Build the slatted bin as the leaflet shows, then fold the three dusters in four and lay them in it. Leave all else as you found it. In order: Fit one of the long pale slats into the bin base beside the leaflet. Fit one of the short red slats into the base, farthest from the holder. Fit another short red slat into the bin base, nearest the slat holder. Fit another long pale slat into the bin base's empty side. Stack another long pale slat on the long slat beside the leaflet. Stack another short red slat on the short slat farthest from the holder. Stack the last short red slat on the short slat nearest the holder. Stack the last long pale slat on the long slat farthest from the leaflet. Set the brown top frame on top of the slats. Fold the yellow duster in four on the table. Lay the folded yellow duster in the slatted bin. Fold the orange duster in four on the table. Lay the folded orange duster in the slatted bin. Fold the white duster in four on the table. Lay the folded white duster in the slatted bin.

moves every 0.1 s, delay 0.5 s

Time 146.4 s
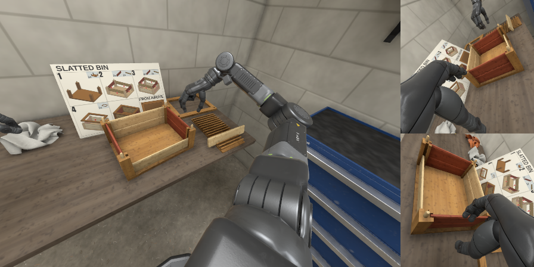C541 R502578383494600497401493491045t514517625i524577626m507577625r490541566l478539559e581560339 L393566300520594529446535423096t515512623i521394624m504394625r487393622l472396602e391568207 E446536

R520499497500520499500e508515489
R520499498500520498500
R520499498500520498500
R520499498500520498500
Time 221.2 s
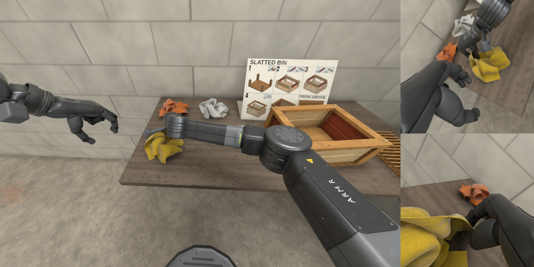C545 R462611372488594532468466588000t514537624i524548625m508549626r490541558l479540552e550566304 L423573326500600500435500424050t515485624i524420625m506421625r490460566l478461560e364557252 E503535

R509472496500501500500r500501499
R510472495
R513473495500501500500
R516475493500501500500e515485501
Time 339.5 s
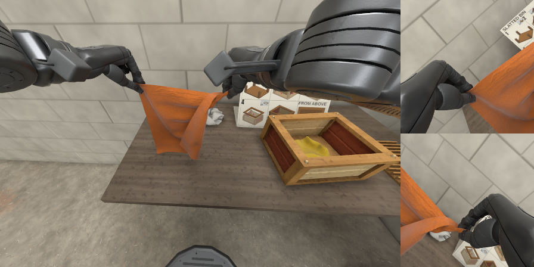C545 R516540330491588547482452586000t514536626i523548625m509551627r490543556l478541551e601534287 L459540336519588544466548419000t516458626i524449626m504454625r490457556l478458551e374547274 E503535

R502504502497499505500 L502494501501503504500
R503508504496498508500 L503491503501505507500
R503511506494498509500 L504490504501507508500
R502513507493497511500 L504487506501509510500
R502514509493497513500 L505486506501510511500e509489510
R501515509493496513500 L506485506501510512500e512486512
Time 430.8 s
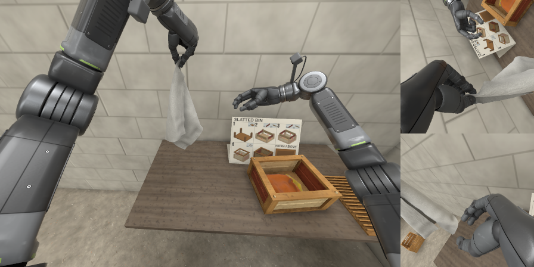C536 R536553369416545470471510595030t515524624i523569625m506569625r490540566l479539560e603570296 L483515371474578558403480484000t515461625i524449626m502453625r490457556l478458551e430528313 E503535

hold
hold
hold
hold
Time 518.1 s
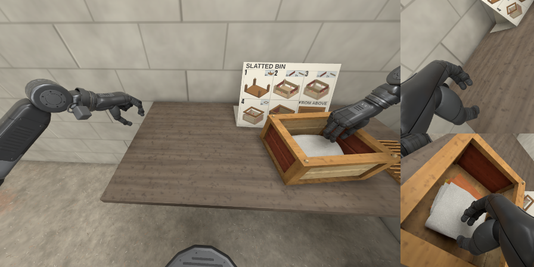C545 R626591338518598501402518494026t515526624i524567625m506568625r490540566l479539559e620546270 L435579354519595523438530427040t515481624i524426625m507426625r490459566l479461559e372574268 E503535

R483475499500508504500m500506500
R481479500500512504500
R479480500501514504500
R478481500501515505500
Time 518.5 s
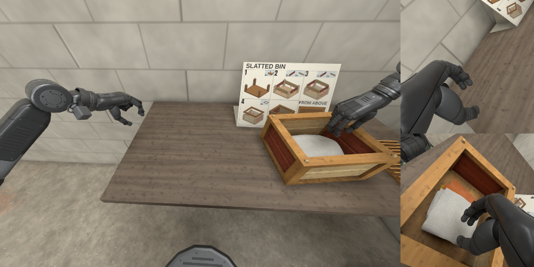C545 R624582338517599501402517494026t515526624i524567625m506568625r490540566l479539560e619543270 L435579354519595523438530427040t515481624i524426625m507426625r490459566l479461559e372574267 E503535

R479482500501514505500
R483484500501512504500
R487488500500509503500
R493493499500505502500
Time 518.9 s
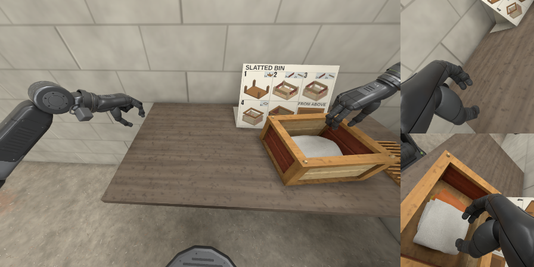C545 R617574338512599500401512506039t515520624i524574625m506574625r490540566l479539560e620541268 L435580355519595523438530427040t515481624i524426625m507426625r490459566l479461559e373575268 E503535

hold
hold
hold
hold
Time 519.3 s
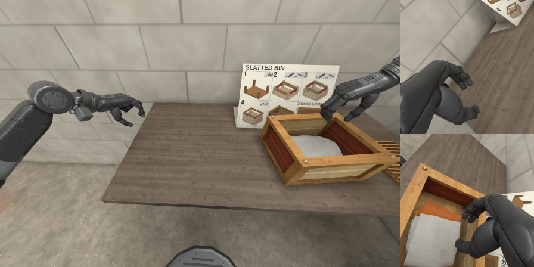C545 R610568339507600499403507522040t515519624i524574625m506574625r490540566l479539560e622541265 L435580355519595523438530427040t515481624i524426625m507426625r490459566l479461559e373575268 E503535

hold
R500500499
hold
hold
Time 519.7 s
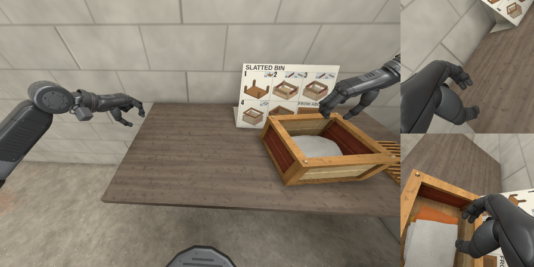C545 R608566339505600499404505527040t515519624i524574625m506574625r490540566l479539560e623541264 L435580355519595523438530427040t515481624i524426625m507426625r490459566l479461559e373575268 E503535

hold
R502493493501503501500t500498500i500502500m500502500
R505487486501506502500t500492500i500508500m500508500
R508479477501509503500t500487500i500513500m500513500e513497475
R510475471501511504500t500487500i500512500m500512500e514497469 Le500499500
R511472468502513505500t500492500
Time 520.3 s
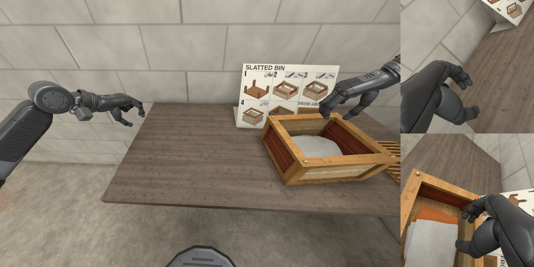C545 R608567339505600499404505527040t515519624i524574625m506574625r490540566l479539560e623541264 L435580355519595523438530427040t515481624i524426625m507426625r490459566l479461559e373575268 E503535

R512475467502513505500t500499500i500499500m500500499
R513478466503514505500t500497500i500503500m500504500
R514483463503515505500t500494500i500506500m500506500
R515489462503515505500
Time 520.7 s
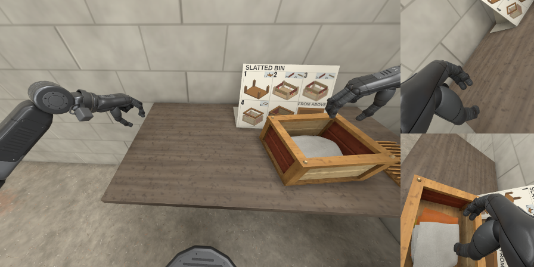C545 R611560332501600500407501537063t515508625i524586625m506586625r490540566l479539560e627541255 L435580355519595523438530427040t515481624i524426625m507426625r490459566l479461559e372575268 E503535

R516492461504515505500m500503500
R516495462504515505500
R516495462504515505500
R513496469504513505500e501519467
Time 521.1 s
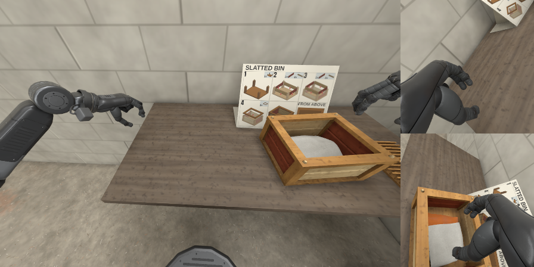C545 R616552318495600504416493554073t515503625i524591626m506591625r490540566l479539560e633544240 L435580355519595523438530427040t515481624i524426625m507426625r490459566l479461559e372575268 E503535

R509496477503510503500e500515477
R504498488501505502500e499508489
Re500502496
hold
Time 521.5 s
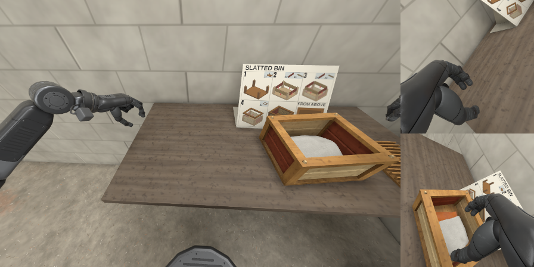C545 R622550304490599512430484570080t515499625i524594625m506594625r490540566l479539560e635551223 L435580355519595523438530427040t515481624i524426625m507426625r490459566l479461559e372575268 E503535

hold
R499499499
hold
hold
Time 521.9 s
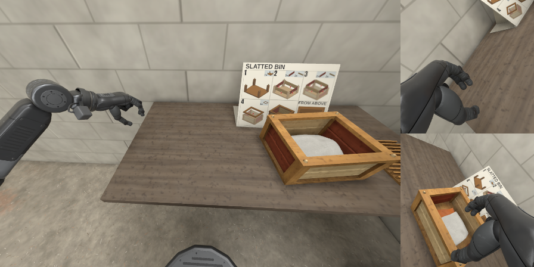C545 R624548298487598516438480575080t515499625i524594625m506594625r490540566l479539560e635554216 L435579355519595523438530427040t515481624i524426625m507426625r490459566l479461559e372574268 E503535

hold
R499498499
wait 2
R499499500
hold
E492500
E468500
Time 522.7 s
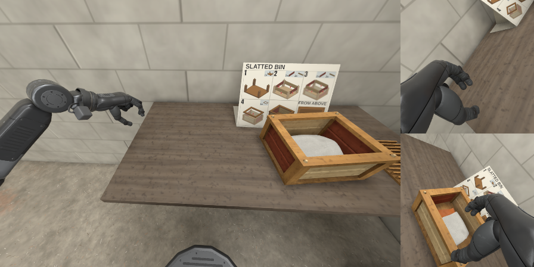C545 R624548297487598515437480575080t515499625i524594625m506594625r490540566l479539560e635554216 L435579355519595523438530427040t515481624i524426625m507426625r490459566l479461559e372574268 E503535

E435500
E404500
E389500
E395500
E421500
hold
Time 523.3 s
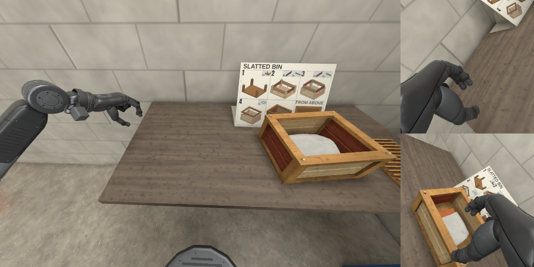C545 R622548301487598515435480573080t515499625i524594625m506594625r490540566l479539560e635554221 L431579353518595524441530425040t515481624i524426625m507426625r490459566l479461559e371574264 E501535

hold
hold
hold
hold
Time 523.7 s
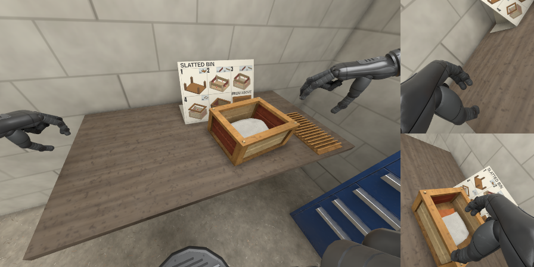C544 R584548345482598508411480542080t515499625i524594625m506594625r490540566l479539560e628554276 L389580316507595529475530408040t515481624i524426625m507426625r490459566l479461559e368575212 E478535

hold
hold
hold
hold
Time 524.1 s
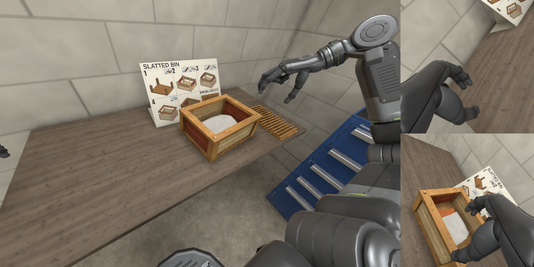C544 R565549357481598506406480527080t515499625i524594625m506594625r490540566l479539560e619555295 L377580298503595530490530405040t515481624i524426625m507426625r490459566l479461559e373575192 E469535

hold
hold
hold
hold
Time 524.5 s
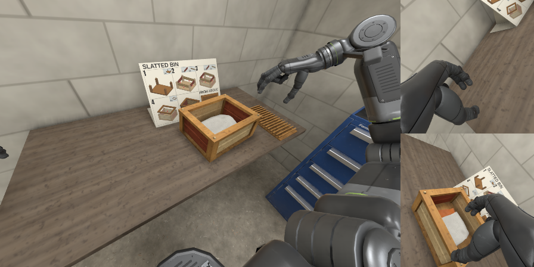C544 R565549357481598505406480527080t515499625i524594625m506594625r490540566l479539560e619555296 L377580298503595530490530405040t515481624i524426625m507426625r490459566l479461559e373575192 E468535

hold
hold
hold
hold
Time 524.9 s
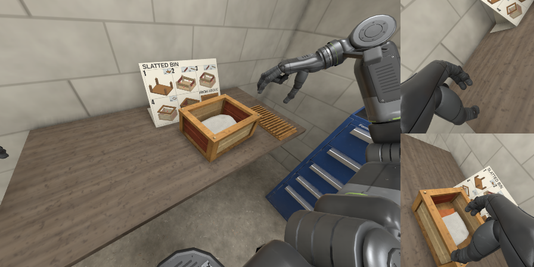C544 R565549357481598505406480527080t515499625i524594625m506594625r490540566l479539560e619555296 L377580298503595530490530405040t515481624i524426625m507426625r490459566l479461559e373575192 E468535

done
